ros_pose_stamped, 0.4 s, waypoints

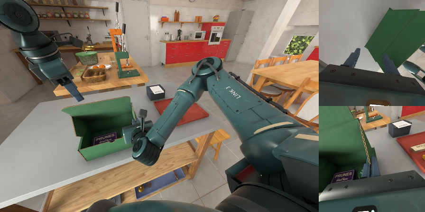R 469 -92 107, 95 -7 -31, -8 -100 -1, 2. L 528 82 270, 22 -11 -97, -94 -29 -18, 66. Base. Head -26 36. Camera 108 -38 447, 73 -35 -59, -43 -90 0
right_pose: {position: {x: 0.4687, y: -0.0917, z: 0.1073}, orientation: {x: 0.808, y: -0.034, z: 0.588, w: 0.020}}
right_gripper: {position: 0.0021}
left_pose: {position: {x: 0.5281, y: 0.0817, z: 0.2697}, orientation: {x: -0.794, y: 0.595, z: -0.122, w: 0.024}}
left_gripper: {position: 0.0660}
base: {forward: 0.0000, left: 0.0000, turn_left: 0.000}
head: {pan: -0.450, tilt: 0.631}

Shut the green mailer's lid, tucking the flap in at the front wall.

right_pose: {position: {x: 0.4697, y: -0.0920, z: 0.1068}, orientation: {x: 0.809, y: -0.035, z: 0.586, w: 0.019}}
right_gripper: {position: 0.0003}
left_pose: {position: {x: 0.5203, y: 0.0139, z: 0.2735}, orientation: {x: -0.680, y: 0.731, z: -0.042, w: 0.035}}
base: {forward: -0.0001, left: -0.0002, turn_left: 0.000}
head: {pan: -0.448, tilt: 0.631}
